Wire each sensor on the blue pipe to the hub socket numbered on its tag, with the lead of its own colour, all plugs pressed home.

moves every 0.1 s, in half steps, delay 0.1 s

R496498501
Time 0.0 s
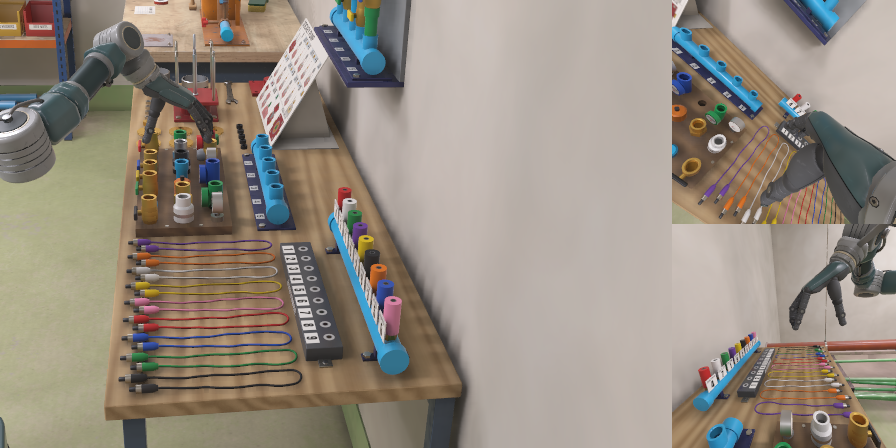C527 R429664673500600500595500531096t515488623i521606624m504606625r487607622l472604602e379638590

Rm500498500
Ri498500500m500481499r500489501l500498501
Ri496500500m500456485r500458494l502476507
Ri495500500m502445462r502437467l506446496
Rm502459456r503450448l507439468
Ri498500500m502483469r502477457l505462455
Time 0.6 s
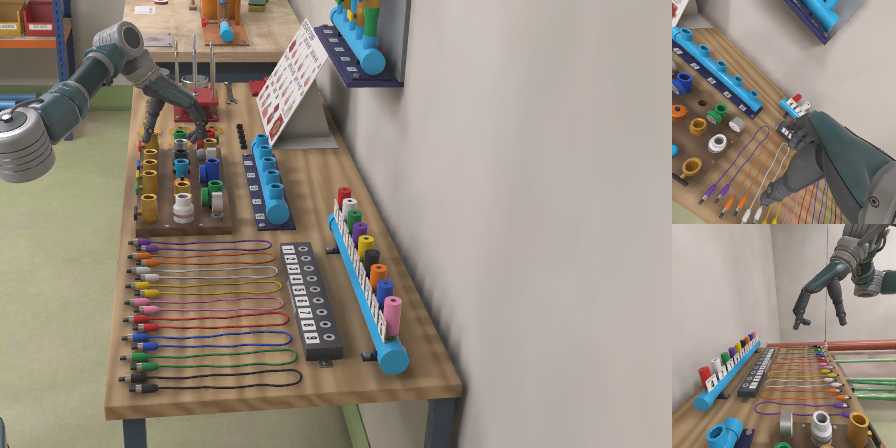C527 R429664673500600500595500531080t515488623i517606624m504561609r488562613l474576609e379638589

Rl501489465
Rm500499494l500500486
Ri500499500m500500496r500501495l500501494
R501500502t500506501i500494501m500500497
R503500503t500511501i500489501
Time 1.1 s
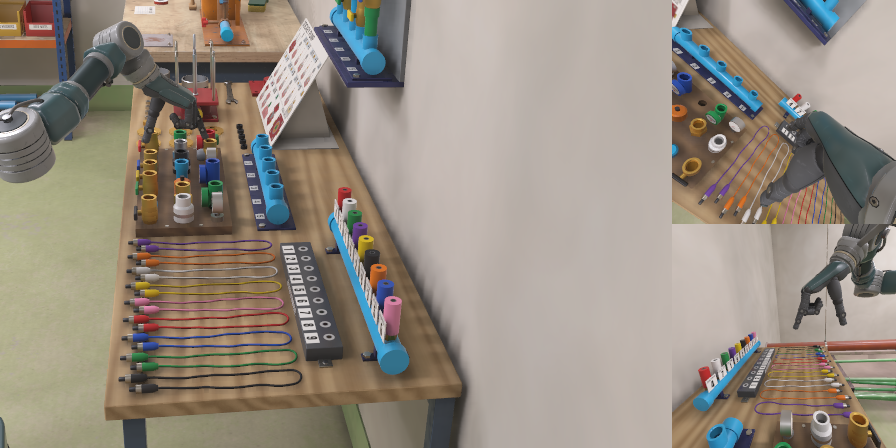C527 R429664673500600500595500531071t515488623i515605624m506544576r490539569l478538562e379638589

Rt500512501i500486498
Rt500511499i499486492
Rt500511493i500486484
Rt500512485i501489485
Rt500510484i501490491
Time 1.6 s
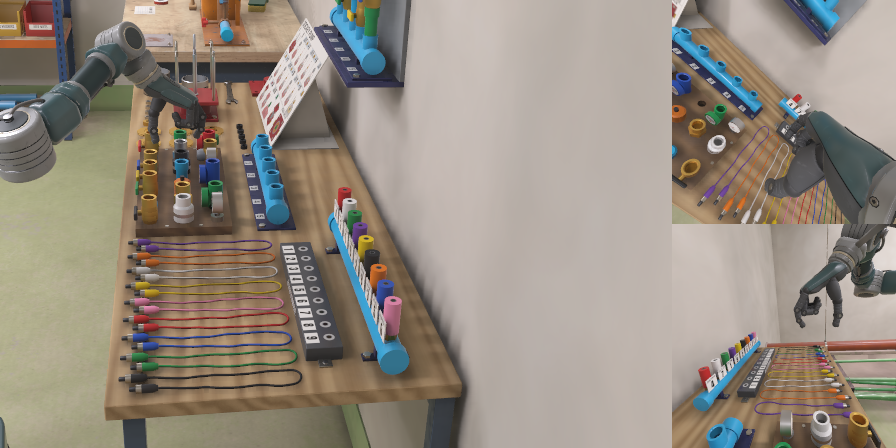C527 R430664673500600500595500531043t515505623i515583616m506544575r490540566l478539560e379638590

Rt501509489i502490498
Rt501512495i501492500
R494498502t501511498
Rt501505500i500499500
R497496503t500505498i501491496m500500498r500500498l501500498
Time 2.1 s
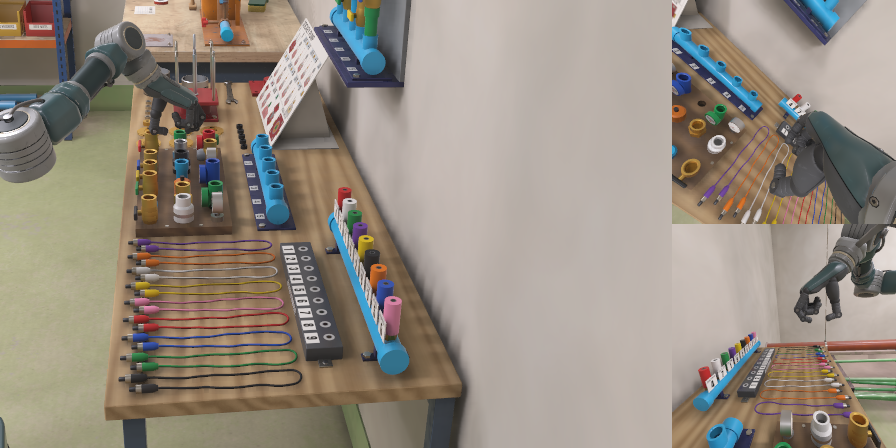C527 R430664673500600500595500531018t517523607i517569608m506544575r490540566l478539560e379638590

Rt500496500i500498500m500500499r500500499l501500499
Rt500501500
R496500501t500503499i500497499 B501499500
Rt502517494i503485492m500500498r500500498l500500498 B505495498
Rt500501500i500500501m500500501r500500501l500500501 B512488496
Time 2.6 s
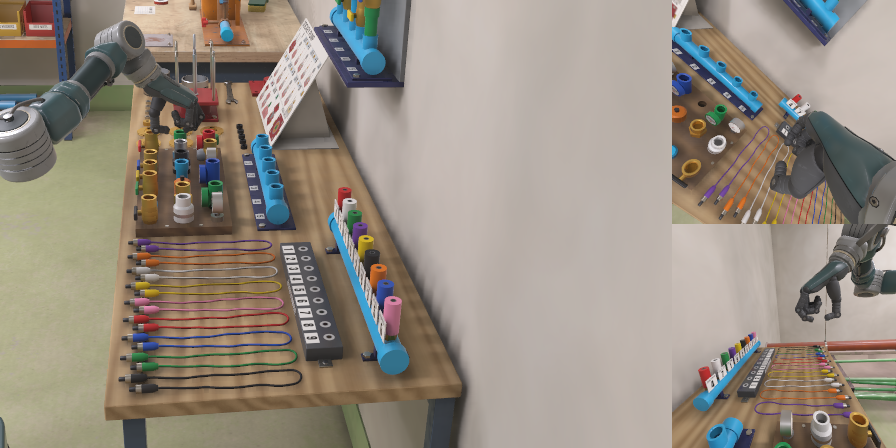C527 R430664674500600500595500531013t517526606i518565607m506544573r490540565l479539559e379638590

Rt500497502i499506503l500500501 B521479492
B530471490
B536464487
B541459486
B544455484
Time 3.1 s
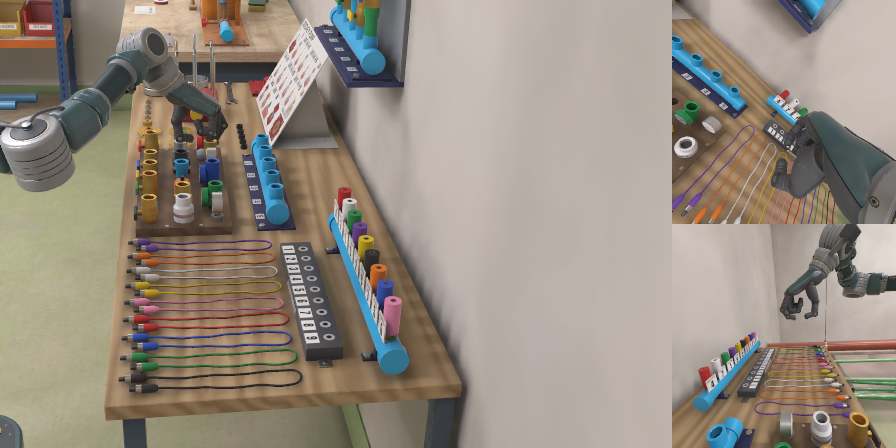C527 R445664661500600500596500529011t517528606i518566608m506544574r490540566l479539560e392639579

B547453484
B547452483
B546453484
B544456484
B540460486
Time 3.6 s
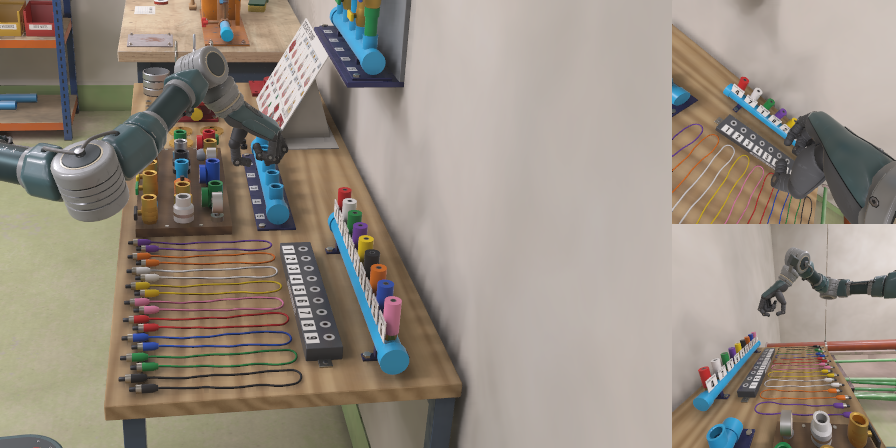C527 R476664634500600500597500523012t517528606i518566608m506544574r490540566l479539560e418638555

B534466488
B527473490
B520480493
B512488496
hold
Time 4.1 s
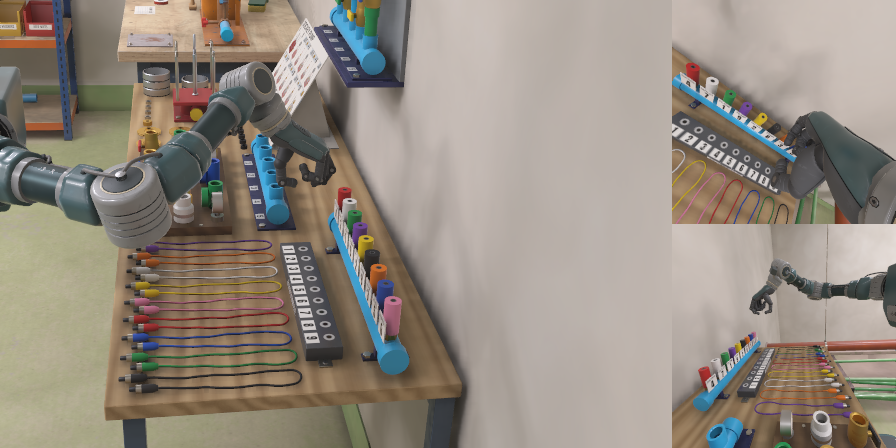C527 R496664614500600500598500519012t517528606i518566608m506544574r490540566l479539560e435638538

hold
B500500500
hold
R500506500503500503500
R494510508505498507500
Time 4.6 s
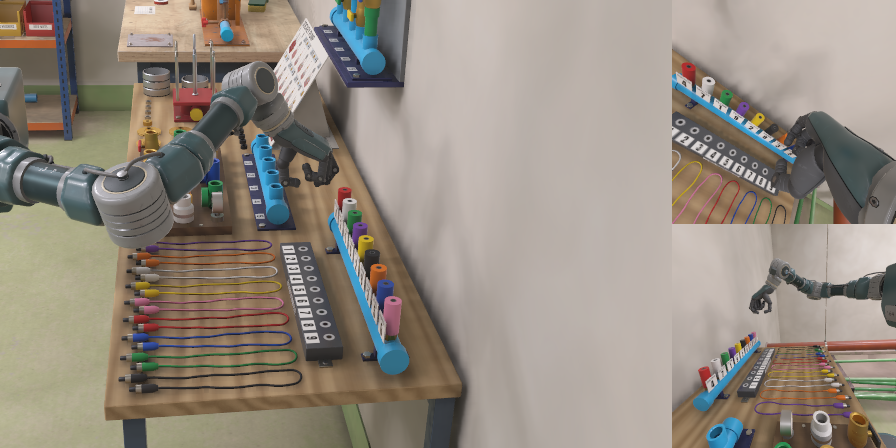C527 R497663614500600500598500519012t517528606i518566608m506544574r490540566l479539560e436638537

R485510518507498508500
R480514526510496511500e500502500
R473518533514496516500e500502500
R470520536517496519500e499508498
R463522540521496522500e500510500
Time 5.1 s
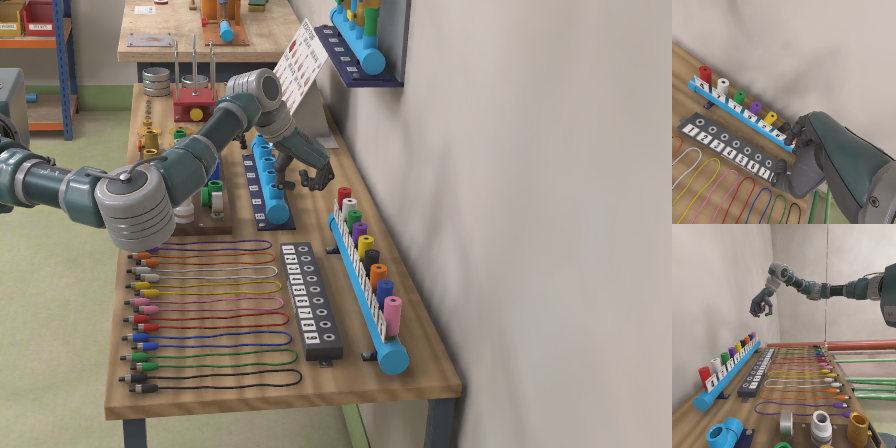C527 R493667618490599508597508521012t517528606i518566608m506544574r490540566l479539560e437639538

R459522546524496526500e503512501
R455520552528498531500e503516501
R450516556531498534500e503514503
R444514558532500537500e503516501
R442504559534502543500
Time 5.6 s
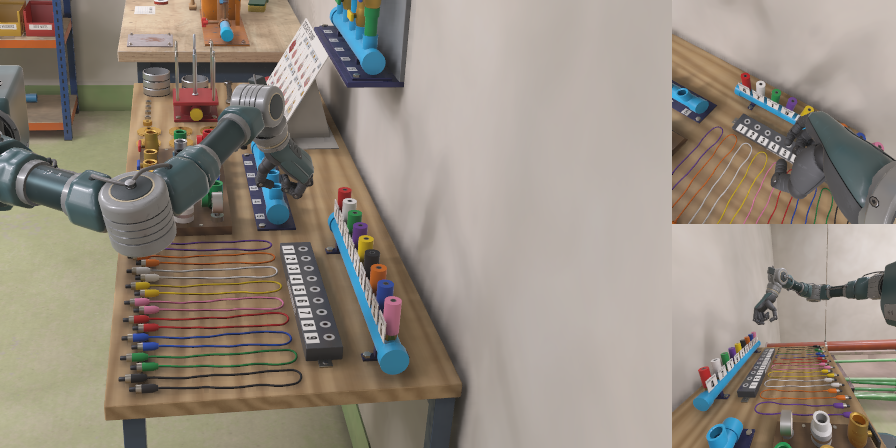C527 R482673631465589529592527528012t517528606i518566608m506544574r490540566l479539560e437642538

R441498561536502547500e501520504
R443490560537506551500e501514502
R445482560538510554500e501514502
R452474555538512559500e501522504
R459464553539514563500e503522508
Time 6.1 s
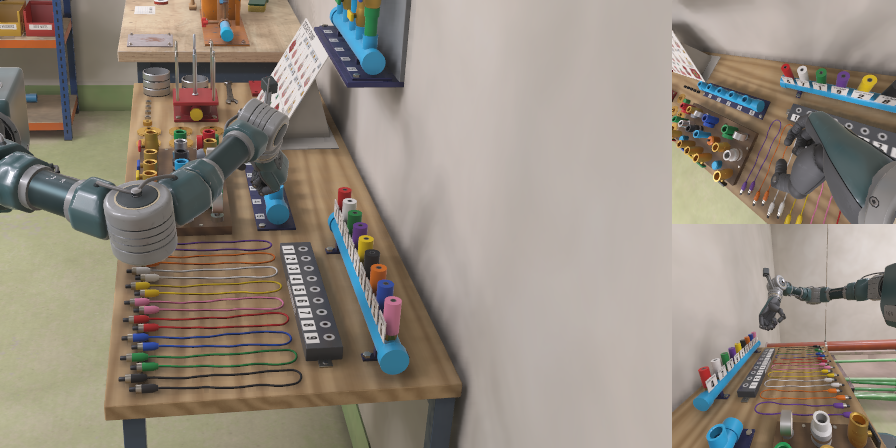C527 R465670648435552555575554538012t517528606i518566608m506544574r490540566l479539560e438646540

R469460551538516567500e503520508
R482456545537520570500e499526504
R497452539534522573500e499526504
R509454533532524578500e499524504
R527460529530526580500e500526506
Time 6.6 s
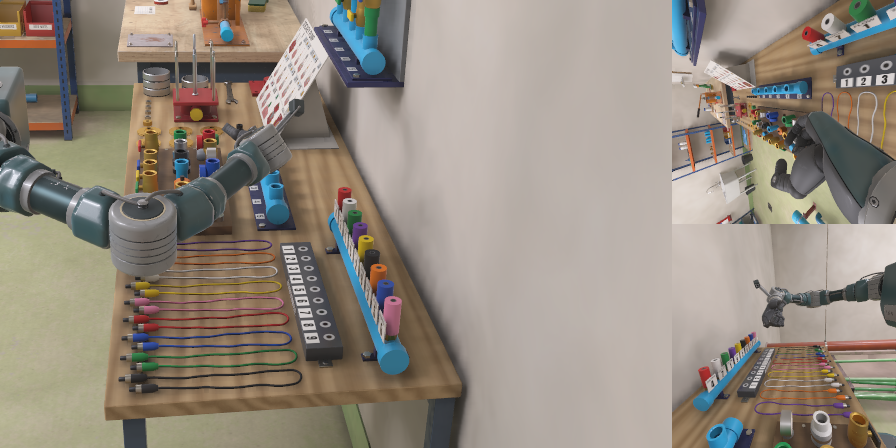C527 R459657661433487573540577550012t517528606i518566608m506544574r490540566l479539560e438652541

R542466523527528584500e501526508
R556474521525530589500e502526512
R568486518522530592500e503524514
R576502518519532595500e503522516
R579522514516532600500e501526515
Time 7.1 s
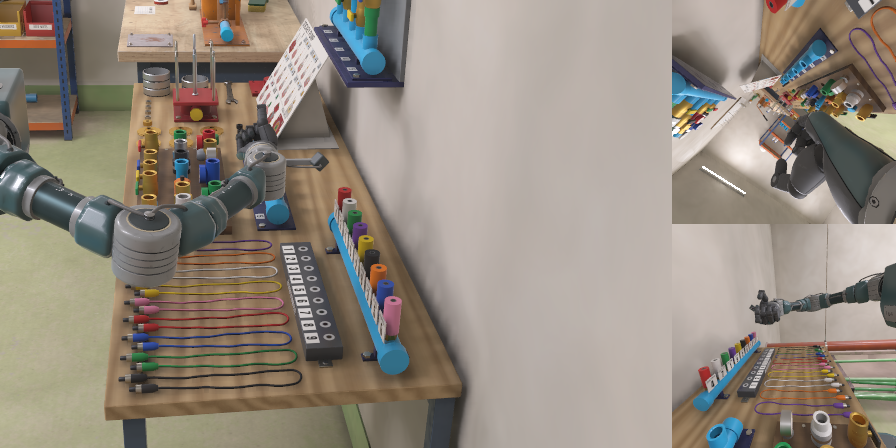C527 R474647667487435575492576564012t517528606i518566608m506544574r490540566l479539560e439658543

R577540513513530604500e502524516
R570560513510528607500e505520521
R559578517507528610500e506518523
R540594522504526613500e507516527
R516604526500524614500
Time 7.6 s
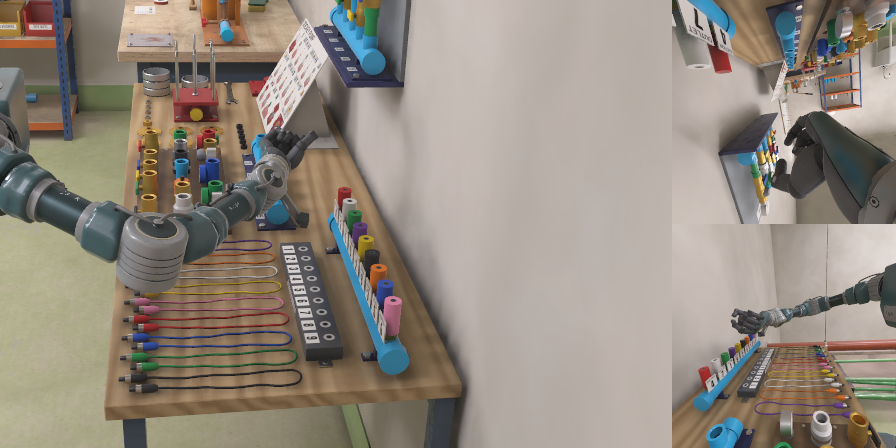C527 R497660671565457562452540578012t517528606i518566608m506544574r490540566l479539560e440663549

R491610529496522616500
R464610530492520615500
R438606528489518612500e508510535
R416596525485516607500
R399586521481514602500
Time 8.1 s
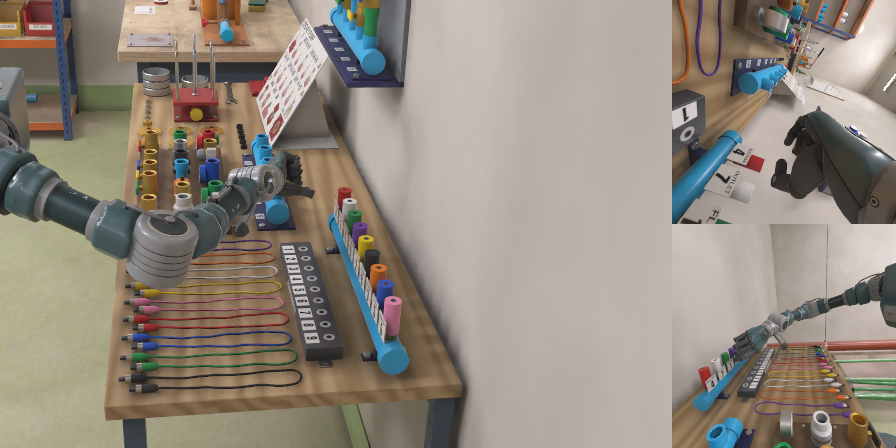C527 R494692677577544546453490588012t517528606i518566608m506544574r490540566l479539560e442666557

R391568515478510595500
R384554509477508586500
R382538503475506581500
R386524500475504574500
R393512497475502566500
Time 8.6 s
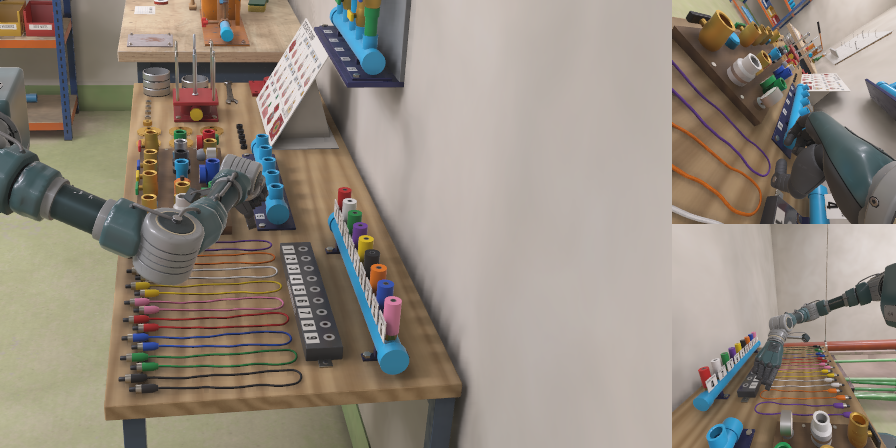C527 R463712679518595525477479595012t517528606i518566608m506544574r490540566l479539560e443669565

R402504492474500558500
R412496491476498551500
R425492491479496543500
R437488490481496536500
R448488491483496529500
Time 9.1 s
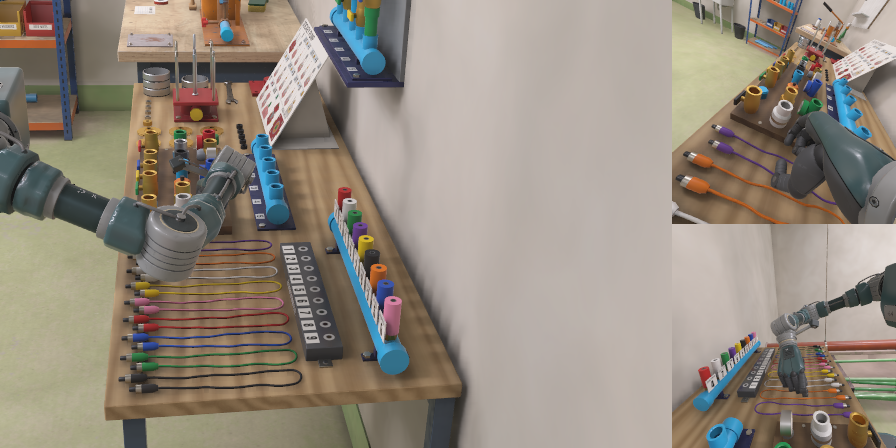C527 R436713675468595503484492598012t517528606i518566608m506544574r490540566l479539560e443671570

R459490493486496522500
R471492495491498516500
R482494498495498510500
R491496499
hold
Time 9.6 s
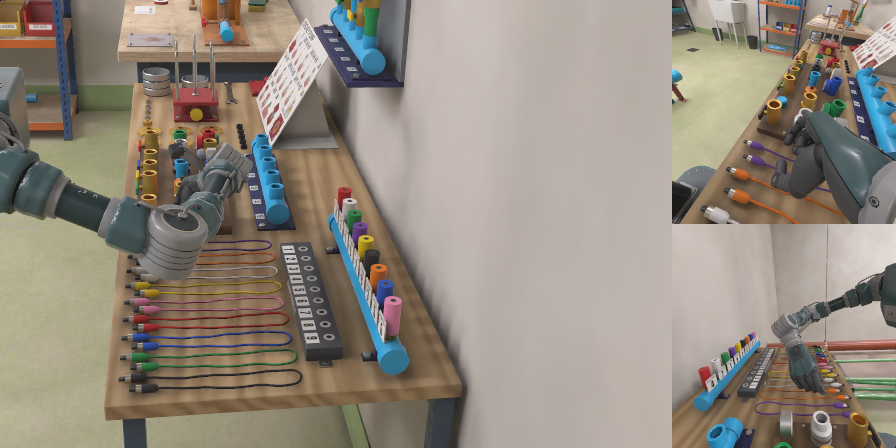C527 R427710673451587492483499598012t517528606i518566608m506544574r490540566l479539560e443671573

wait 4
R498502501
hold
hold
hold
R489516500498502501500e499502498
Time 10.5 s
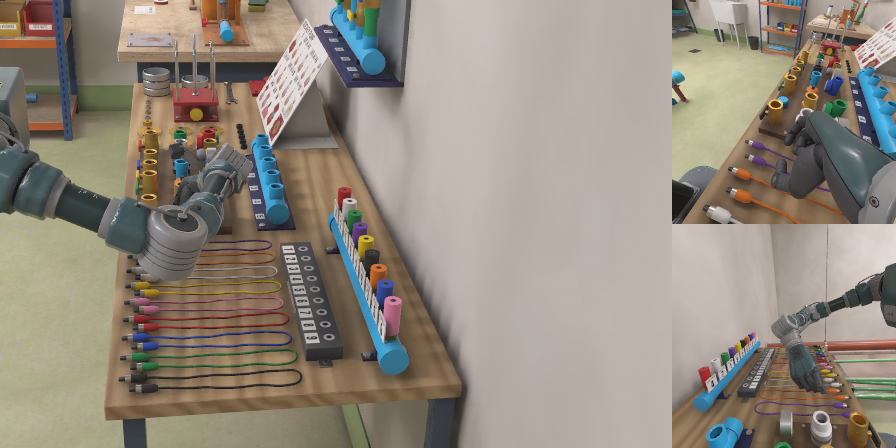C527 R426710673451587491482499598012t517528606i518566608m506544574r490540566l479539560e443671573

R480530498e496510495
R476538498500502500500e493518492
R475540496500502500500
R475542496
R475542496500502500500
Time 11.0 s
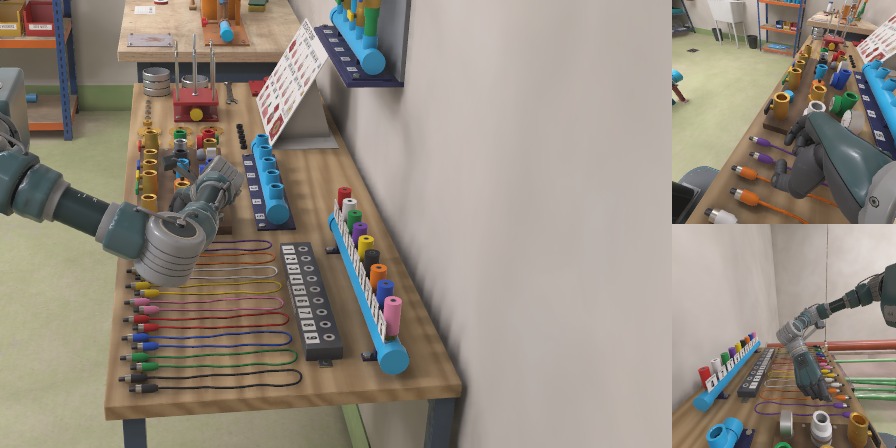C527 R422718672450586492484500599012t517528606i518566608m506544574r490540566l479539560e442674571

R476542498
R475540496
R471532497
R471522497
R483510500
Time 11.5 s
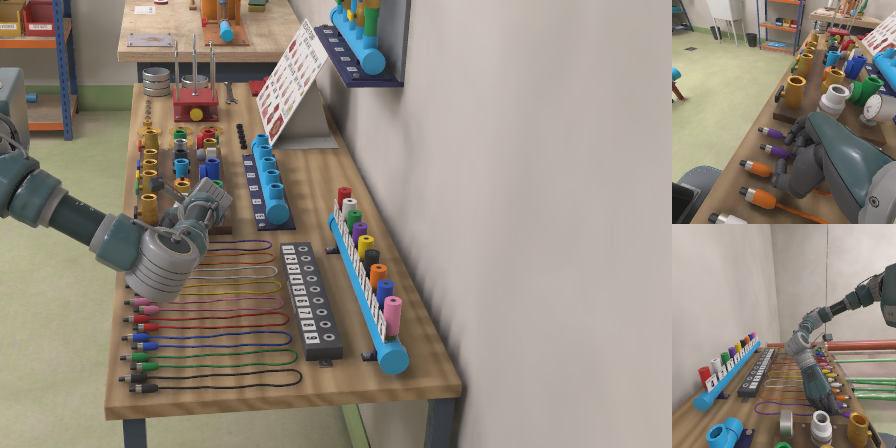C527 R416728670450586492484500599012t517528606i518566608m506544574r490540566l479539560e439680569

hold
hold
Rt500503500i500497500
Rt500505500i500495500
hold
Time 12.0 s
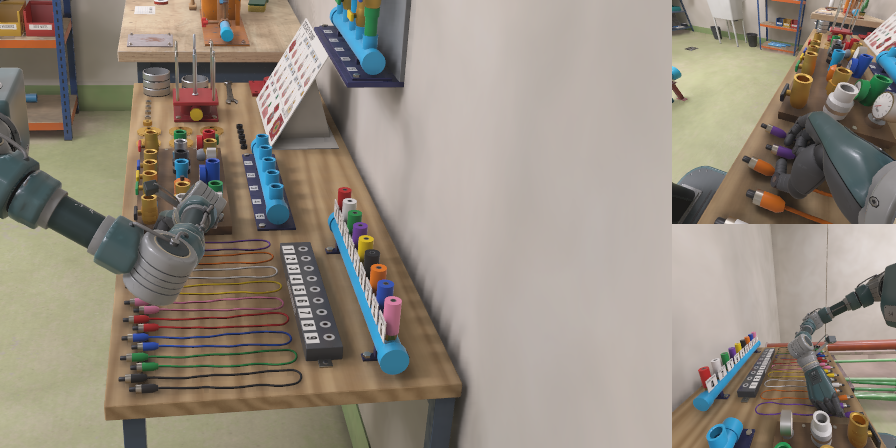C527 R414729670450586492484500599011t517528606i518565608m506544574r490540566l479539560e438681569

Ri501495500
Rt500502500i501495500
Rt500502500i501495500
Rt500498500i500499500
Rt501508496i502491495m500500498r500500498l500500499
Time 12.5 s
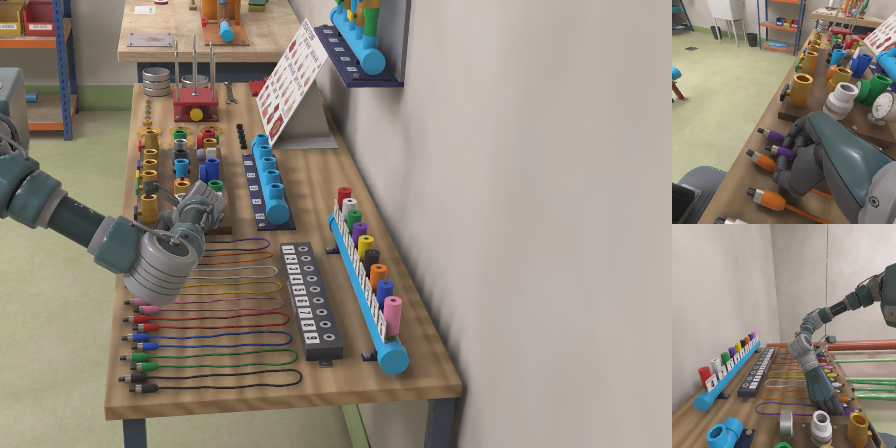C527 R414729670450586492484500599003t518533607i519559608m506544574r490540566l479539560e438681569

Rt502518490i503483489m500500497r500500497l501500497
Rt503524485i504479484m500500497
Ri504478484m500500497r500500497l501501497
Rt502519488i503481487m500500497r500500497
Rt501515492i503484491m500500497l500500498
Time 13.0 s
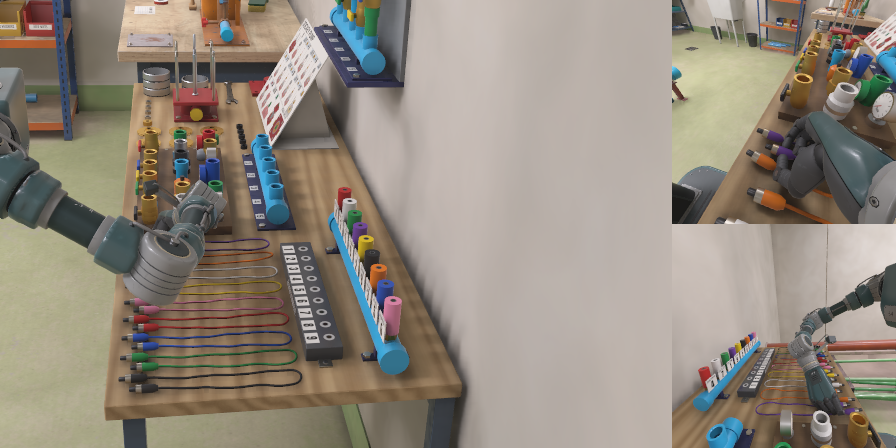C527 R414729670450586492484500599001t518534606i519558608m506544571r490540563l479539557e438681569

Rt501513493i502486492m500500497r500500497l500500498
Rt501516491i503483490m500500497l500500498
Rt502518489i503481488m500500497r500501497l500501498
Rt503520487i502479485m500500497r500501497l500501498
Rt503522486i504478484l500501498
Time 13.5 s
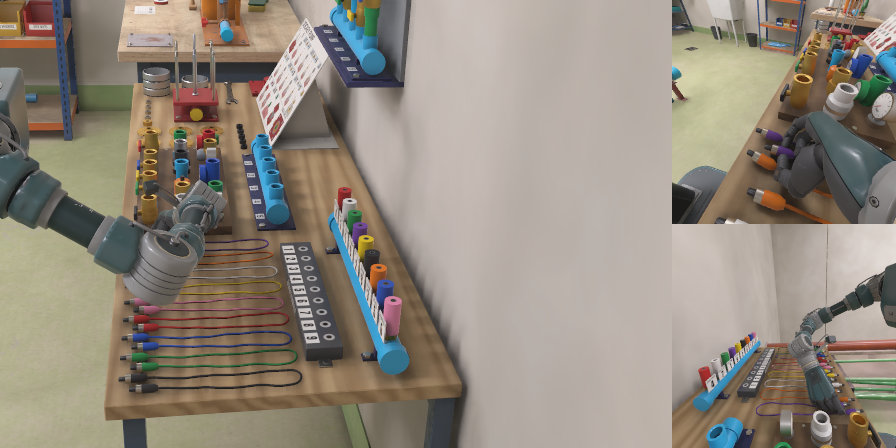C527 R414729670450586492484500599001t517535606i519558609m506544566r490540559l479540553e438681569

Rt503524484i505477482m500501498r500501498
R498500501t504526482i506475480l500501499
R503480497499500496500t504528480i506473478r500502499
R509456490499500492500t504527481i506474479e514466486
R526444476503500480500t503523484i505476482m500501499r499501499l500501499e517450469
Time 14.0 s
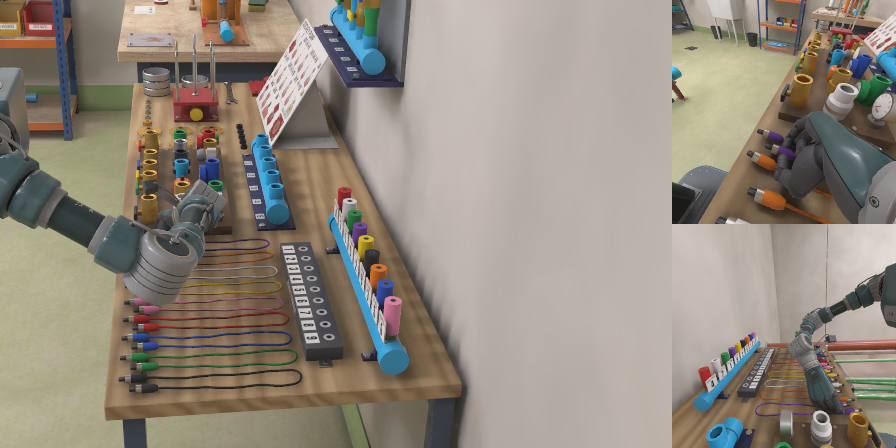C527 R414728670451587492484500599001t517535606i518558609m506545563r490542556l478542551e439680569

R541446460505500471500t503519488i505479486m500501498r499501498l500501498e512444449
R550452450506500464500t502515491i503483489
R554456449506500462500t503517490i504482488r500501500l501500500
R554458449506500462500t503520487i505479485m500500501
R554460449506500462500t503522485i505477483r500500501
